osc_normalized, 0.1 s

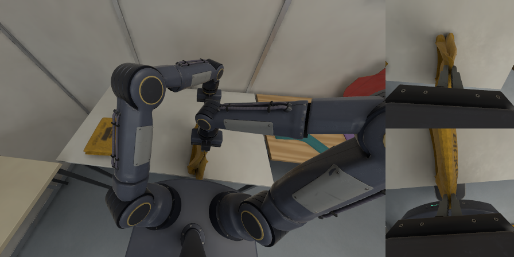R 284 -21 284, -1 -1 -100, -1 -100 1, 6. L 513 -23 284, 0 0 -100, -1 -100 0, 6. Base. Head 6 56. Camera 43 6 796, 55 6 -83, 10 -100 0

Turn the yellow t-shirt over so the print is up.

[-0.001, -0.016, -0.041, 0.000, 0.000, 0.000, 0.92, 0.001, -0.018, -0.041, 0.000, 0.000, 0.000, 0.89, 0.000, 0.000, 0.000, 0.000, 0.000]
